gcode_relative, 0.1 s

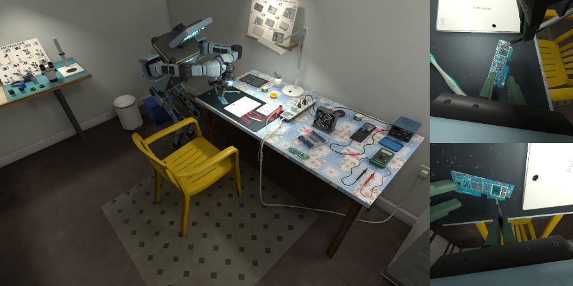R 565 -31 80, -6 -38 -92, 100 -5 -5, 8. L 486 35 44, 56 -28 -78, -42 -90 3, 27. Base. Camera 1619 -1244 1035, -52 54 -66, 76 65 -6

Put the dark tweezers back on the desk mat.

T1 G91 G1 X-5.3 Y-3.8 Z-1.7 A2.5 B2.7 C6.1 S0.0
T2 G91 G1 X-18.2 Y-8.0 Z8.8 A-1.4 B2.8 C3.7 S48.2
